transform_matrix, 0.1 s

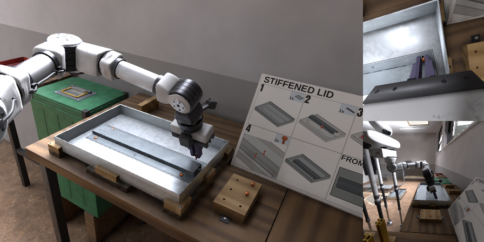R 737 -98 61, 36 8 -93, 22 -98 0, 9. Base. Camera 188 -538 540, 65 60 -47, 70 -72 5
matrix: 0.908 0.218 0.358 0.737 0.204 -0.976 0.075 -0.098 0.366 0.005 -0.931 0.061; gripper: 0.009
base: 0.000 0.000 0.000

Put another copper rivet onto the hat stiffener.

matrix: 0.908 0.218 0.358 0.739 0.204 -0.976 0.076 -0.094 0.366 0.004 -0.931 0.057; gripper: 0.000
